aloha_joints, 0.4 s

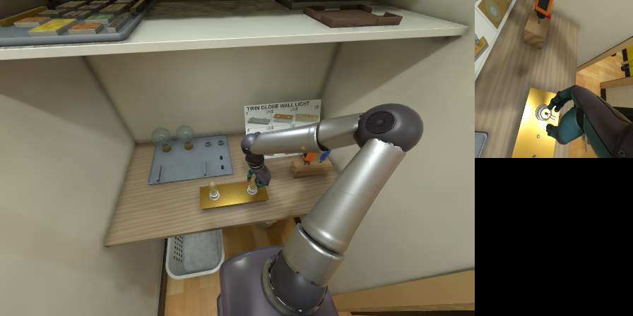R joints 46 44 64 115 123 -66 -20, 447 1 957, 17 37 -91, -33 -85 -41, 28, tips 11 25 124, 25 66 125, 6 71 125, -10 42 56, -22 41 51. Torso joints 730. Base. Camera 21 141 1613, 65 -10 -75, -15 -99 0
[0.794, 0.772, 1.113, 2.000, 2.149, -1.158, -0.350, 0.29, 0.011, 0.025, 0.124, 0.025, 0.066, 0.125, 0.006, 0.071, 0.125, -0.010, 0.042, 0.056, -0.022, 0.041, 0.051, 0.730, 0.000, 0.000, 0.000]

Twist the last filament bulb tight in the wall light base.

[0.763, 0.756, 1.074, 1.981, 2.266, -1.152, -0.069, 0.12, 0.022, 0.055, 0.115, 0.022, 0.053, 0.121, 0.005, 0.054, 0.119, -0.011, 0.043, 0.056, -0.021, 0.041, 0.051, 0.730, 0.000, 0.000, 0.000]
